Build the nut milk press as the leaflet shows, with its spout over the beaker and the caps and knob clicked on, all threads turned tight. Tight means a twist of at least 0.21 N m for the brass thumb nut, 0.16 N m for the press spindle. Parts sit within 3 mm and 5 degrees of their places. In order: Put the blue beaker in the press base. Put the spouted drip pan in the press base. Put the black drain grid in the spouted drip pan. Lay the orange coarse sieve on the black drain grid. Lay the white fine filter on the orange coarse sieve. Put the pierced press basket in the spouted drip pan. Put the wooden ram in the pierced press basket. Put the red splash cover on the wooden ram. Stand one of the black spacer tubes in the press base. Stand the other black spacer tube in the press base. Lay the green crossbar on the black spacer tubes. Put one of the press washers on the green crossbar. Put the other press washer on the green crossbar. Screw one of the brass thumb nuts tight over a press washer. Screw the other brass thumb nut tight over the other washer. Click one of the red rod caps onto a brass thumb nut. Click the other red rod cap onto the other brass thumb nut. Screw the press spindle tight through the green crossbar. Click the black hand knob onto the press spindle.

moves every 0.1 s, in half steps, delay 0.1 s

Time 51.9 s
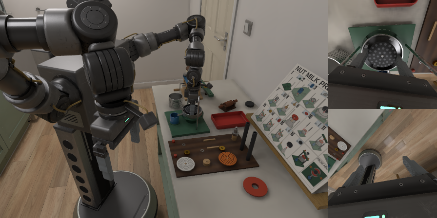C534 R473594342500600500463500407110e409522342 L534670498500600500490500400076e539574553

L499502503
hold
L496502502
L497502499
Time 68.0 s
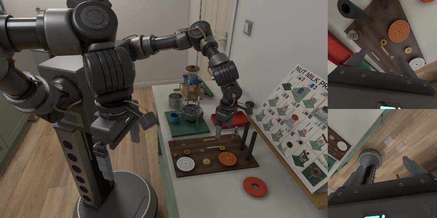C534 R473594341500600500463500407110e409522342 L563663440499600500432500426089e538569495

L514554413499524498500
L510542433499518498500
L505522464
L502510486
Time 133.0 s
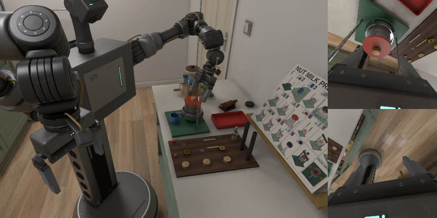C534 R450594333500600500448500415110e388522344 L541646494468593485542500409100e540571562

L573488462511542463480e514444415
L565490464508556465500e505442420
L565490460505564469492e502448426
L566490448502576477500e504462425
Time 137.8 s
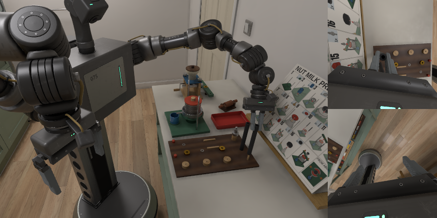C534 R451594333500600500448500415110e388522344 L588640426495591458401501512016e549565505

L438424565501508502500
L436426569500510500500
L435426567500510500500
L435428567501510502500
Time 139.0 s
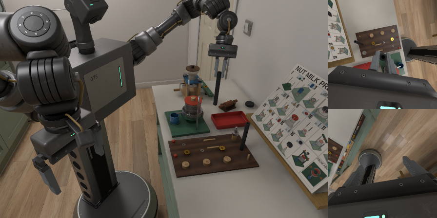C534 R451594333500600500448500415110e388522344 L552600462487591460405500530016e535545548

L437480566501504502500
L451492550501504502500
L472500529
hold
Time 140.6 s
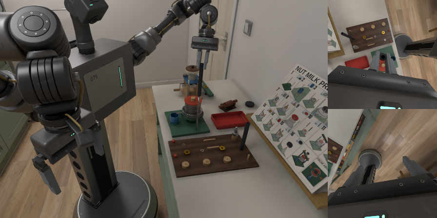C534 R451594333500600500448500415110e388522344 L538599476486591460406500534016e529549563

L500512500
L500512500
L500512500
L500512500
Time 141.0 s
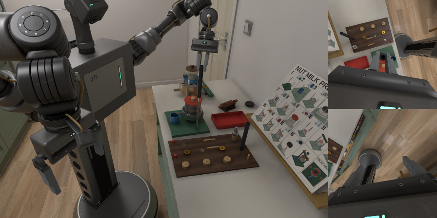C534 R451594333500600500448500415110e388522344 L538602476486591460406500534016e530551564

L500514500
L498512501
L498512501
L500512500
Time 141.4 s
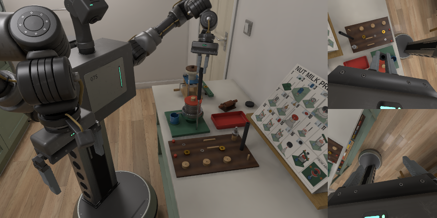C534 R451594333500600500448500415110e388522344 L538604476486591460406500534016e530552564

L500512500
L500512500
L500512500
L500510500
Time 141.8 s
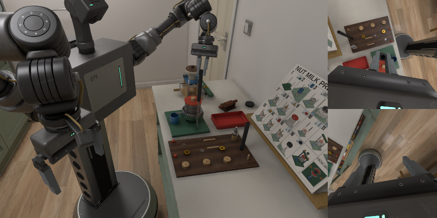C534 R451594333500600500448500415110e388522344 L538607476486591460406500534016e531553564

L500500500
hold
hold
hold
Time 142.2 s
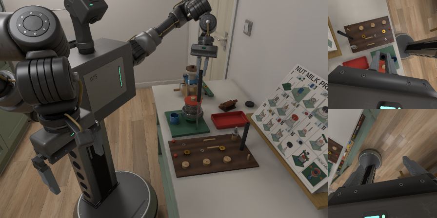C534 R450594333500600500448500415110e388522344 L538607476486591460406500534016e531554564

hold
hold
hold
L503500501
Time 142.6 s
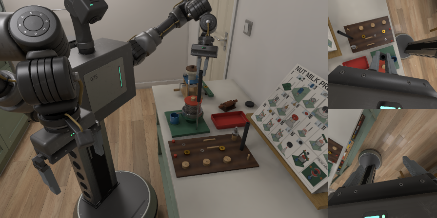C534 R450594333500600500448500415110e388522344 L538607476486591460406500534016e531554564

L504500500
L504500500
hold
L500500500499500498500
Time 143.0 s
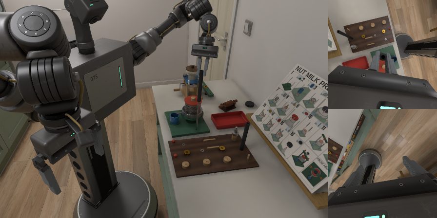C534 R451594333500600500448500415110e388522344 L538607476485591460406499534016e531554564

L498500501
L496500500
L496500500
L496500500
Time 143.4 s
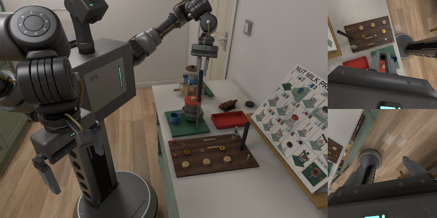C534 R451594333500600500448500415110e388522344 L538607476486591460406500534016e531554564

L496500502
L500500500
hold
L502504499
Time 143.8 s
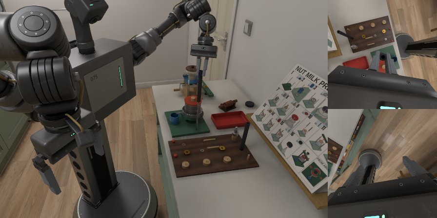C534 R451594333500600500448500415110e388522344 L537607476486591460406501534016e531554564

L502506499
L500506500
hold
hold
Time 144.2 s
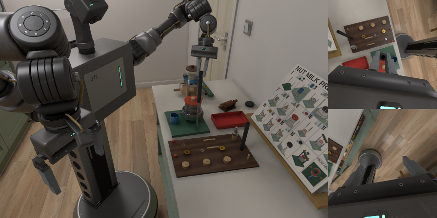C534 R451594333500600500448500415110e388522344 L538608476486591460406500534016e531554564

hold
L500522500
L500548500
L501570502
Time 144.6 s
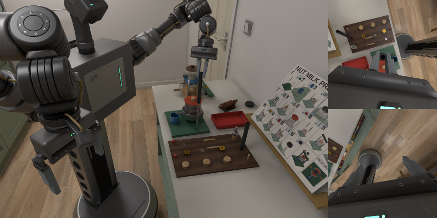C534 R450594333500600500448500415110e388522344 L538612476486591460406500534016e532556565

L501576502
L501580502
L500580500e513532500
L500578500e512530501
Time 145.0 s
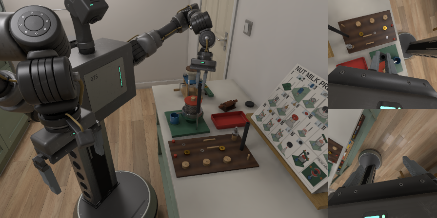C534 R451594333500600500448500415110e388522344 L538626476486591460406500534016e535562565

L500578500e513530498
L500578500
L501578502
L501564502
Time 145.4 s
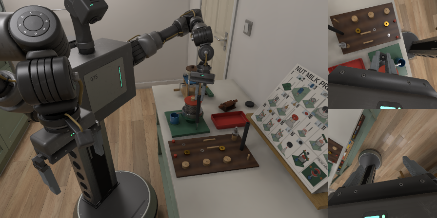C534 R451594333500600500448500415110e388522344 L538641476486591460406500534016e537568565

L501552502
L500534500
L500524500
L500512500
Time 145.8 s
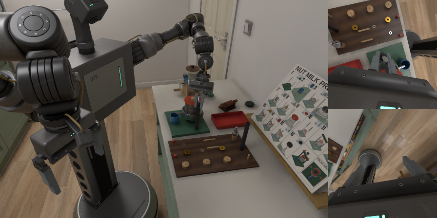C534 R451594333500600500448500415110e388522344 L538651476486591460406500534016e539574564

hold
hold
L500500500500500500514
hold
hold
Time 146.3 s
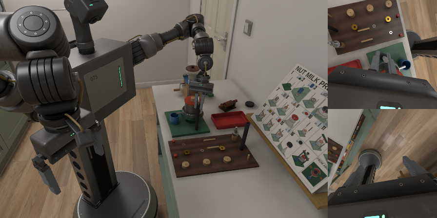C534 R450594333500600500448500415110e388522344 L538652476486591460406500534016e540574564

hold
hold
hold
L500478500
L500454500
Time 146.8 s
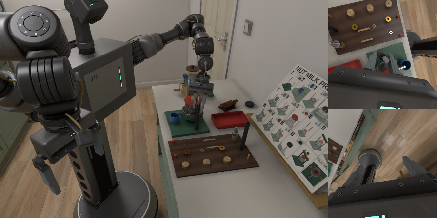C534 R451594333500600500448500415110e388522344 L538652476486591460406500534030e540574564

L500428500e486462507
L499418498
L505406493
L517410485502500499500
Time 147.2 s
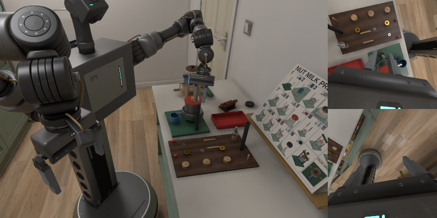C534 R450594333500600500448500415110e388522344 L538638476486591460406500534030e537567565

L542448468509500496500
L568492452519502493500e527450405
L584524439523502493500e536456376
L590530434522502491503e531466367
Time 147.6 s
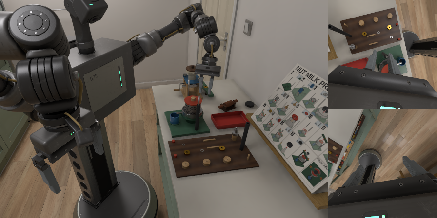C534 R450593333500600500448500415110e388522344 L545629471488593465406501534030e539560556

L590532434522502490500
L588532438522502490504
L588530439522502490500
L590532439522500490500
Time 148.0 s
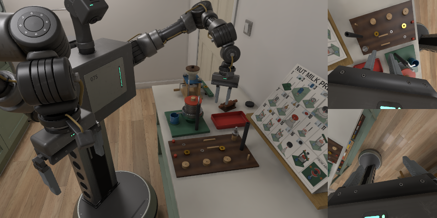C534 R451594333500600500448500415110e388522344 L563634459492598480407500536034e545555530

L591532436522502490500
L588530438522502490500
L575524448518502491503
L555518462512500492500
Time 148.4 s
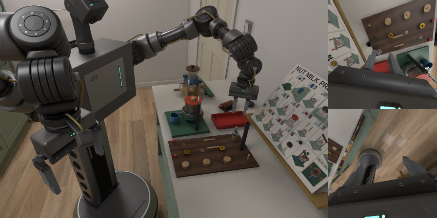C534 R451594333500600500448500415110e388522344 L580640447497600494407499537034e545557501

L531510481506500495500
hold
L505500502
hold
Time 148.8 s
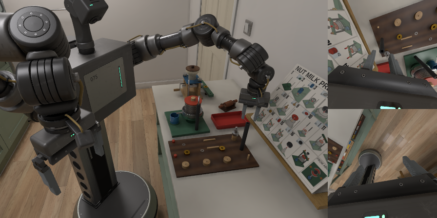C534 R451594333500600500448500415110e388522344 L587643442500600500407500537037e543561486

hold
L499518498
L502536499
L502548499
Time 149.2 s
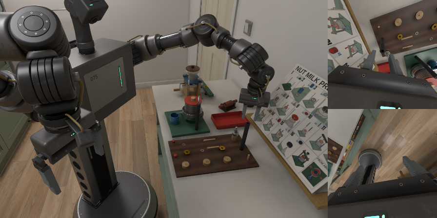C534 R451594333500600500448500415110e388522344 L587643442501600500407500537037e543561486

L503546501e513534505
L500540500
L498534501
L498520501
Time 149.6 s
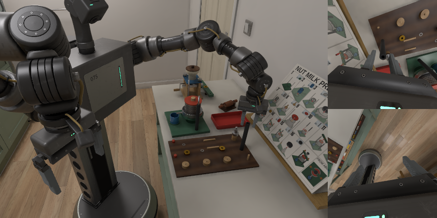C534 R451594333500600500448500415110e388522344 L588652442500600500407500537037e545567486

hold
hold
L500500500
L500500500500500500463
hold
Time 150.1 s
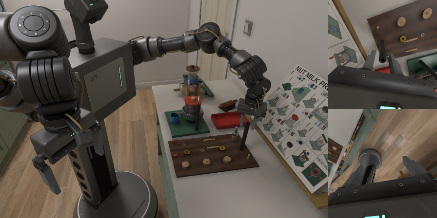C534 R451594333500600500448500415110e388522344 L587655442500600500407500537037e546569487

L500500500
hold
hold
hold
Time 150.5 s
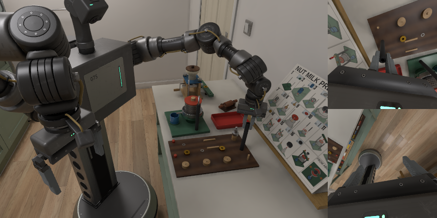C534 R451594333500600500448500415110e388522344 L588655442500600500407500537016e546569486

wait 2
L500478500
L500452500
L496424502
L488416508
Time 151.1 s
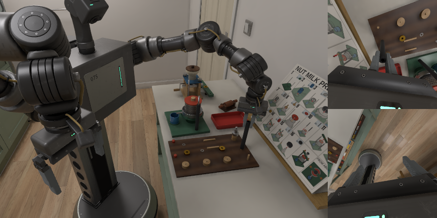C534 R451594333500600500448500415110e388522344 L588651442500600500407500537016e545567486

L467412525
L449414541500502500500
L437416553
L433418555499502503500e478426582
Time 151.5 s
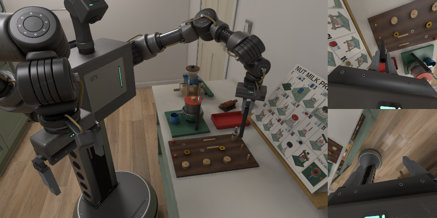C534 R451594332500600500448500415110e388522344 L582635445501600500407501537016e543555494

L432418553499502503500e471426578
L430416552501502502500e462424572
L430418552501502502500e458430569
L430420554501502502500e455438568
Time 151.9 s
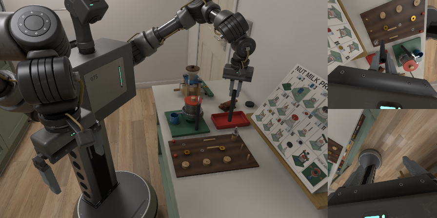C534 R451594333500600500448500415110e388522344 L569619455501600499408501539016e537541510

L430424556501504502500e449438569
L426428558e443440570
L421438561e446452573
L419448562e454468575
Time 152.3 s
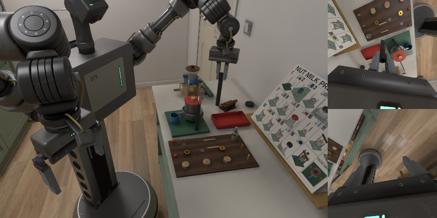C534 R451594333500600500448500415110e388522344 L556604466501600500409501541016e528528523

L430468554
L448486543501502502500
L471498523
L488502508
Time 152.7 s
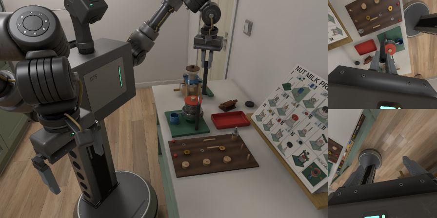C534 R450594333500600500448500415110e388522344 L541597477501600500409501541016e520524537

hold
hold
hold
B500500504
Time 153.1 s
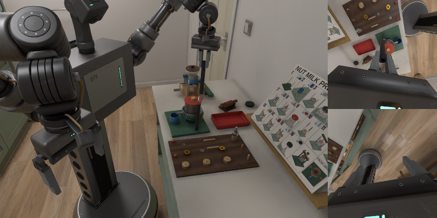C534 R451594333500600500448500415110e388522344 L540597477500600500409500541016e520524537

B500500516
B500500534
R504500503 L502500504 B500500552
B500500563
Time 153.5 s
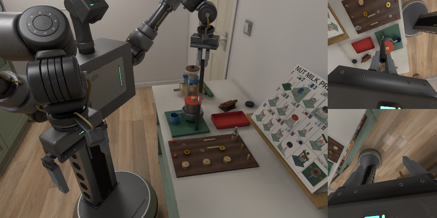C534 R456594334500600500452500412110e393522343 L540597482500600500407500538016e517524542

R504498505 L502500508 B500500568
B500500568
B500500563
B500500551
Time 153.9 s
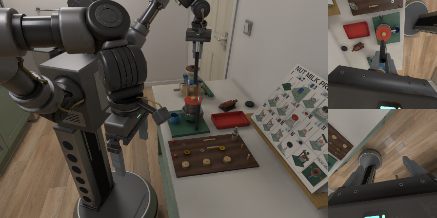C534 R482594346500600500469500405110e418522343 L535597507500600500402500519016e502524561

L498498496 B500500536
B500500518
R496500497 L500500496
hold
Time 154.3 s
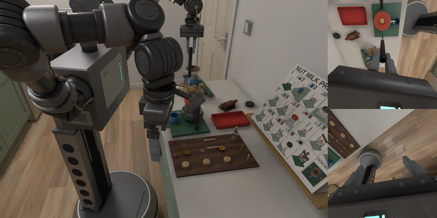C534 R495594355500600500480500402110e432522344 L530597521500600500400500508016e491524571

hold
hold
hold
hold
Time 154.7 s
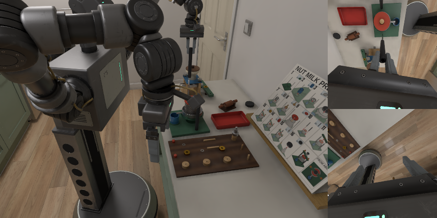C534 R494594354500600500480500402110e432522344 L530597520500600500400500509016e492524570

L500504500
L498508501
L498512501
L499512503
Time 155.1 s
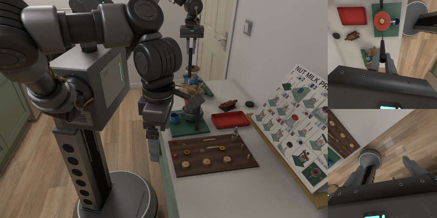C534 R494594354500600500480500402110e432522344 L530598520500600500400500509016e492525571

L499512503
L499512503
L500512500
L500512500
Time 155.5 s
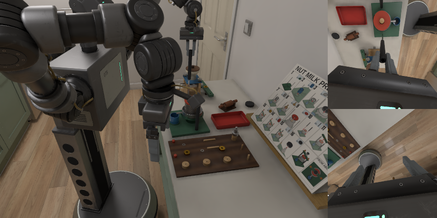C534 R494594354500600500480500402110e432522344 L530600521500600500400500509016e493526572

L500512500
L500512500
L500512500
L500512500
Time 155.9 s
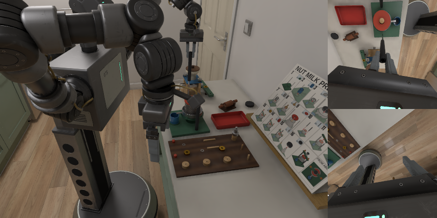C534 R494594354500600500480500402110e432522344 L530603521500600500400500509016e494527572

L500512500
L500512500
L500514500
L500512500
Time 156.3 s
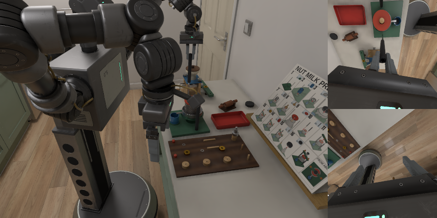C534 R494594354500600500480500402110e432522344 L530606521500600500400500509016e495529573

L500512500
L500512500
L498512501
L498510501
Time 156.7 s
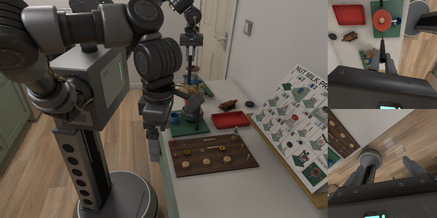C534 R494594354500600500480500402110e432522344 L530608521500600500400500509016e496530573

L500500500
hold
hold
hold
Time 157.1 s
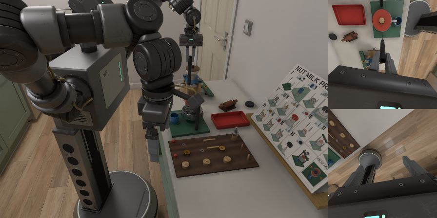C534 R494594354500600500480500402110e432522344 L530608520500600500400500509016e496530573

hold
hold
hold
L502500499
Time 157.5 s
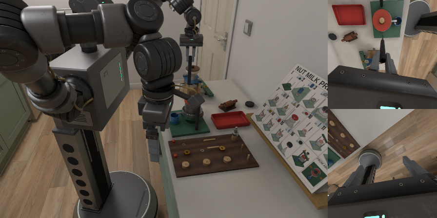C534 R494594354500600500480500402110e432522344 L530608520500600500400500509016e496530573

L504500498
hold
hold
L500502500
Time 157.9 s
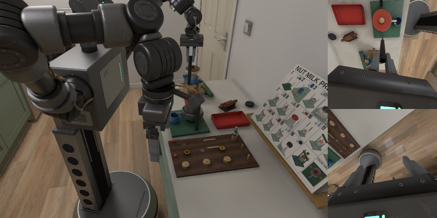C534 R494594354500600500480500402110e432522344 L531608520499600500400499509016e497530572

L499502503
L497502504
L497502504
L497502504
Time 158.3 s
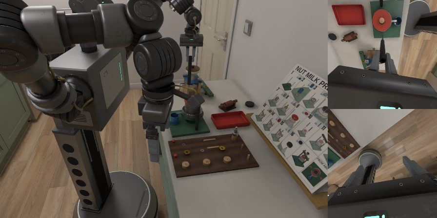C534 R494594354500600500480500402110e432522344 L530608521500600500400500509016e496530574

hold
L498502501
L502502499
L502504499
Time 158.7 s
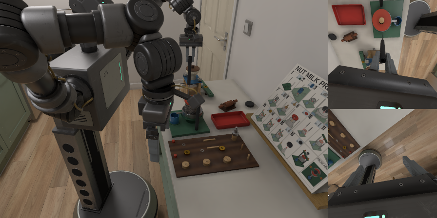C534 R494594354500600500480500402110e432522344 L530608521500600500400500509016e496530574

L500506500
hold
L500502500
hold
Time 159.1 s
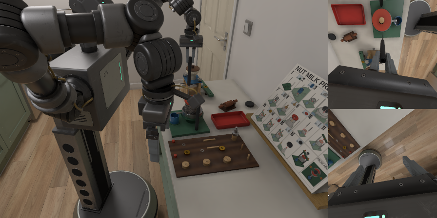C534 R494594354500600500480500402110e432522344 L530609521500600500400500509016e497531574

hold
L500522500
L500548500
L500570500
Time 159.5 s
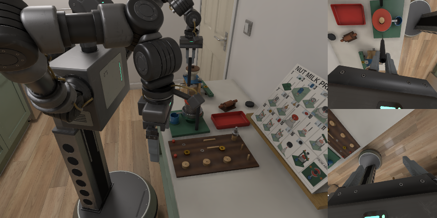C534 R494594354500600500480500402110e432522344 L530612521500600500400500508016e497531574

L500576500
L500578500e531536505
L500578500e530536503
L498580501e533538500
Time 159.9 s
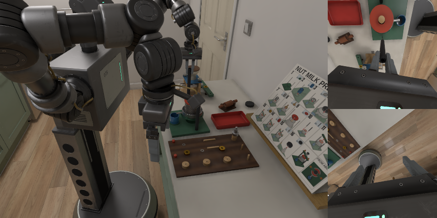C534 R494594354500600500480500402110e432522344 L530628520500600500400500509016e505540574

L500580500e539552503
L500580500e542560504
L500578500e538560506
L500566500
